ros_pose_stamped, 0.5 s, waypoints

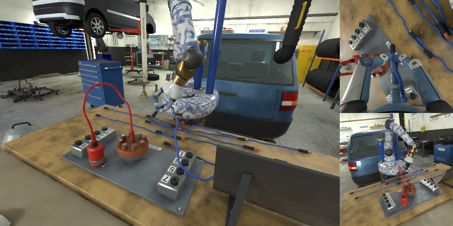R 405 28 178, 0 -49 -87, -28 83 -47, 4, tips 0 -20 146, 5 -1 147, -5 -3 146. Base. Camera 965 318 432, -84 -37 -39, -42 91 3
pose: {position: {x: 0.4054, y: 0.0285, z: 0.1783}, orientation: {x: 0.137, y: -0.957, z: 0.253, w: 0.037}}
gripper: {position: 0.0042}
thumb: {thumb_x: 0.0000, thumb_y: -0.0197, thumb_z: 0.1464}
index: {index_x: 0.0046, index_y: -0.0012, index_z: 0.1466}
middle: {middle_x: -0.0050, middle_y: -0.0030, middle_z: 0.1464}
base: {forward: 0.0000, left: 0.0000, turn_left: 0.000}

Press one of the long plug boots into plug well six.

pose: {position: {x: 0.3678, y: 0.0001, z: 0.1547}, orientation: {x: 0.137, y: -0.957, z: 0.252, w: 0.037}}
gripper: {position: 0.0210}
thumb: {thumb_x: 0.0000, thumb_y: 0.0006, thumb_z: 0.1357}
index: {index_x: -0.0234, index_y: -0.0140, index_z: 0.1237}
middle: {middle_x: 0.0240, middle_y: -0.0140, middle_z: 0.1235}
base: {forward: 0.0001, left: 0.0000, turn_left: 0.000}
